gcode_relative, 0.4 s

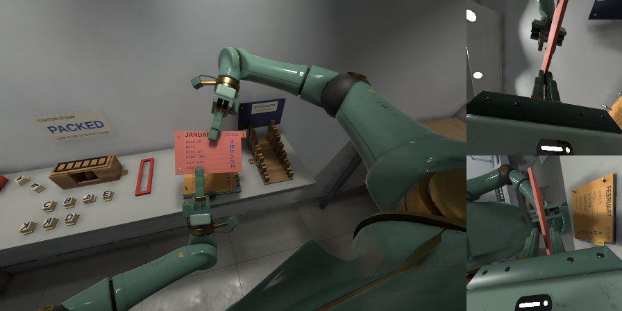R 467 -199 213, -46 62 -63, 66 -23 -71, 21. L 426 -130 151, 63 -37 69, 66 -23 -72, 4. Base. Head -33 46. Camera 134 -45 514, 58 -38 -72, -55 -83 0

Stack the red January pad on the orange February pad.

T1 G91 G1 X1.6 Y-2.1 Z1.7 A0.0 B0.0 C0.0 S35.5
T2 G91 G1 X-2.1 Y1.3 Z-1.8 A0.0 B0.0 C0.0 S0.2
